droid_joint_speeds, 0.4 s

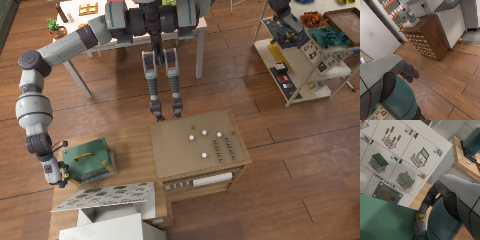R joints 102 67 -91 81 78 -51 20, 798 -541 152, -11 1 -99, 99 -2 -11, 8, tips 24 35 133, 27 72 136, 9 56 79. L joints 88 136 -64 128 74 -72 69, 267 739 409, 0 1 -100, -38 -92 -1, 119, tips 22 14 152, 30 -130 154, 6 -130 154. Torso joints 490. Base. Camera 1173 58 1210, -52 3 -86, 12 99 -4

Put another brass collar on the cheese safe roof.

[0.00, 0.00, 0.00, 0.01, 0.00, -0.01, 0.00, 0.92, 0.003, -0.008, 0.005, -0.003, 0.017, 0.007, 0.000, 0.000, 0.000, 0.00, 0.00, 0.00, 0.00, 0.00, 0.00, 0.00, 0.00, 0.000, 0.000, 0.000, 0.000, 0.000, 0.000, 0.000, 0.000, 0.000, 0.000, 0.000, 0.000, 0.000]
